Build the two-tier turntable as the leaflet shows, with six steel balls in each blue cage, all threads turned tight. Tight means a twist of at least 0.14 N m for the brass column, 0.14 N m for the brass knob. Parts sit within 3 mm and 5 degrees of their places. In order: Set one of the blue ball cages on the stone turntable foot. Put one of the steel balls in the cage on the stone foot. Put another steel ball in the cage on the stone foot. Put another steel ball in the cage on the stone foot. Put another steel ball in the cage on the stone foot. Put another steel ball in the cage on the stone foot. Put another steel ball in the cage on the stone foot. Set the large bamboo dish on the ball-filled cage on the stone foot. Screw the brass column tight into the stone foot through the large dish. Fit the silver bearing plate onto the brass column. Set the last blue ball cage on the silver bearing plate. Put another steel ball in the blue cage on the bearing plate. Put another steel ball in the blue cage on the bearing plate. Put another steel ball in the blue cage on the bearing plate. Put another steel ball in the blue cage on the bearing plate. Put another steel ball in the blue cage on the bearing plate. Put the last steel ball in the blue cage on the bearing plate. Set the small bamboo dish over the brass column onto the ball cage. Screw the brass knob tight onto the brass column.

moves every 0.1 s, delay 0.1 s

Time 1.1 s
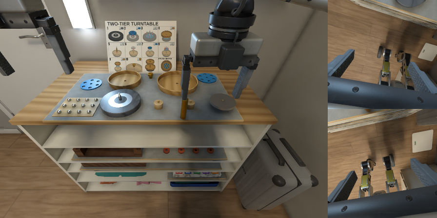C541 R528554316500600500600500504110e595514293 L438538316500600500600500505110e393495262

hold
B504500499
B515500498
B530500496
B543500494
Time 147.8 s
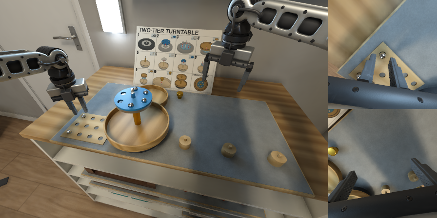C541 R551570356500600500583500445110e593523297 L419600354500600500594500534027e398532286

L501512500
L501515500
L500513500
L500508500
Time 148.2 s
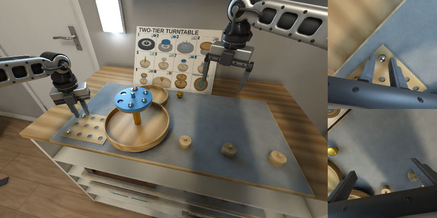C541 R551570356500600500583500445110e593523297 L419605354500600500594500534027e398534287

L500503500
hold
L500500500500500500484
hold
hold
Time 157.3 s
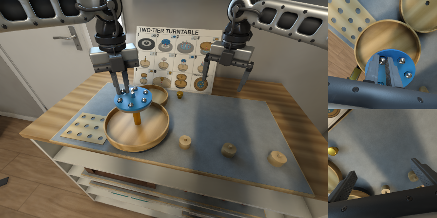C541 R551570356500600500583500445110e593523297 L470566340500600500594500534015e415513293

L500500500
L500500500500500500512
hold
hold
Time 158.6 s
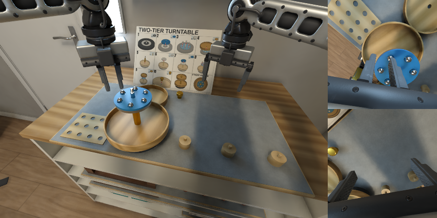C541 R551570356500600500583500445110e593523297 L460561337500600500594500534027e405512287

L454512486
L462518488e472509478
L477519493
L491516497
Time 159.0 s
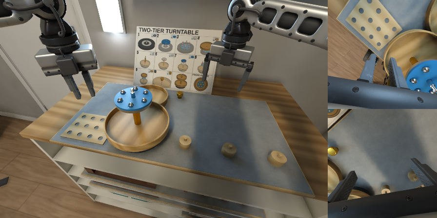C541 R551570356500600500583500445110e593523297 L443567332500600500594500534027e393516278

L499510499
hold
hold
B500500501
B500500509
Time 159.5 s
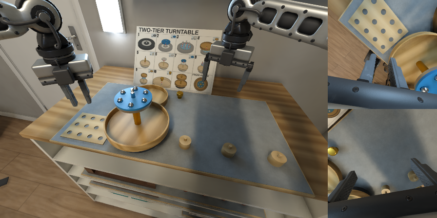C541 R551570356500600500583500445110e593523297 L442570331500600500594500534027e393517278

B500500524
R499500500 L499500500 B500500542
R498500500 L498500500 B500500556
L498500499 B500500564
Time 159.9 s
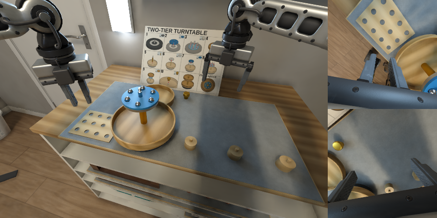C541 R551570356500600500583500445110e591523300 L441570331500600500594500534027e391517275

R499500500 B500500567
B500500565
B500500557
B500500544
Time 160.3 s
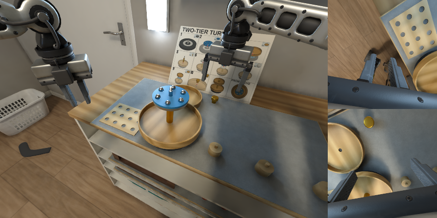C541 R550570356500600500583500445110e591523299 L441570331500600500594500534027e392517275

L501500500 B500500528
R502500500 L501500501 B500500511
L502500501
R502500500
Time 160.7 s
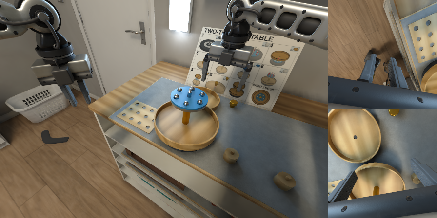C541 R551570356500600500583500445110e593523297 L441570331500600500594500534027e393517278

hold
hold
hold
R500501501500500500493
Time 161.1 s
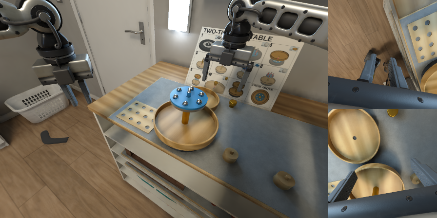C541 R551570356500600500583500445109e593523297 L442570331500600500594500534027e393517278

R502504503
R505508506500500500479
R510515513
R514523520500500500472
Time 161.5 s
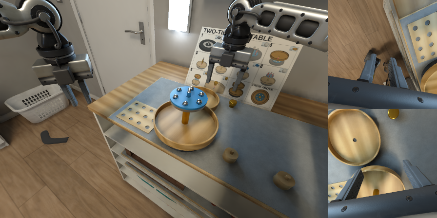C541 R554575360500600500583500445068e592525298 L442570331500600500594500534027e393517278

R516531523
R516535524500500500477
R513536518
R507535510
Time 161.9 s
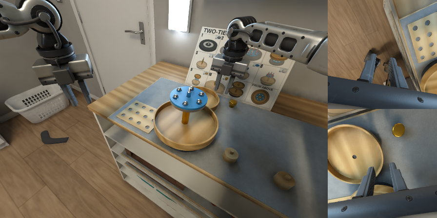C541 R559587368500600500583500445030e587532301 L442570331500600500594500534027e393517278

R503526504
R501516501
R500507500
hold
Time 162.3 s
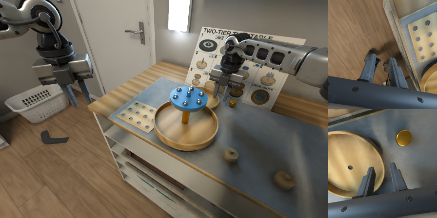C541 R560596369500600500583500445030e587536302 L442570331500600500594500534027e393517278

hold
R500505500
R500511500
R500517499
R500519500
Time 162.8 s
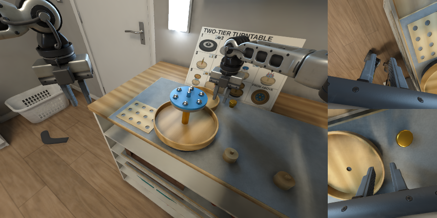C541 R560599369500600500583500445030e587538302 L442570331500600500594500534027e393517278

R500517500
R499514500
hold
R500502500
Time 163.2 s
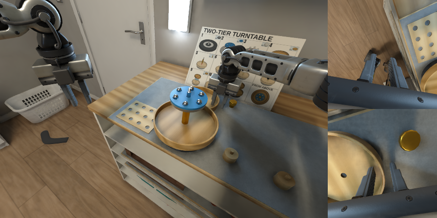C541 R560605368500600500583500445030e586541302 L442570331500600500594500534027e393517278

hold
R501500500500500500470
hold
R500500500
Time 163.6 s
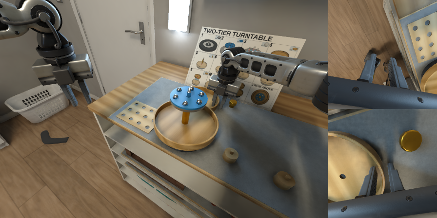C541 R560605369500600500583500445004e586541302 L442570331500600500594500534027e393517278

hold
hold
hold
R502498504
R504494506
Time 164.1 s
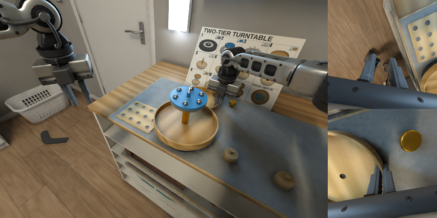C541 R561605369500600500583500445004e586541302 L442570331500600500594500534027e393517278

R503482506500499500500
R501469503501497500500
R500456502501495500500
R500450500500494500500
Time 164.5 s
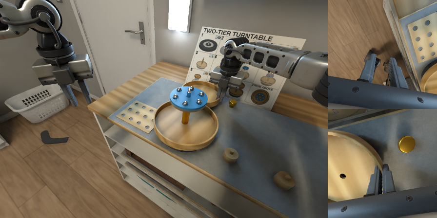C541 R562594371501600500586500448004e585535302 L442570331500600500594500534027e393517278

R499447499500493501500
R497447496500493501500
R495449490500493500500
R491452483500492500500
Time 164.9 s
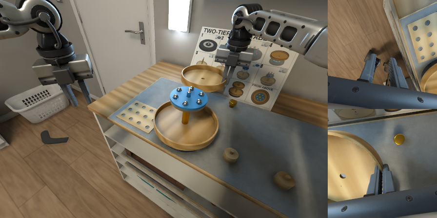C541 R560571369500600500591500458004e585525301 L442570331500600500594500534027e393517278

R487458475500492500500
R483465467500493501500
R480474461500493501500e519487487
R478480457500493501500e518489487
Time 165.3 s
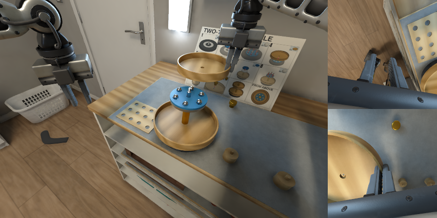C541 R552555353500600501595500470004e592518297 L442570331500600500594500534027e393517278

R476486454499494500500e515491488
R476490454499495500500
R478495458499494501500
R481501465499493501500
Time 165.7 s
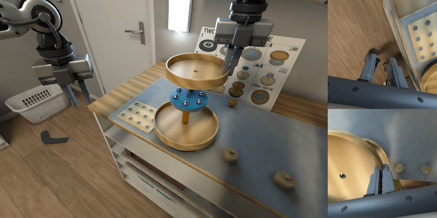C541 R543551335501600501598499479004e598515292 L442570331500600500594500534027e393517278

R488507479500495501500
R495511492
R499509499
R500504501499500501500
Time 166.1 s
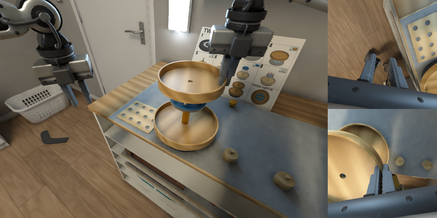C541 R541555331500600501598500481004e599517292 L442570331500600500594500534027e393517278

hold
hold
R500502499
R500505498
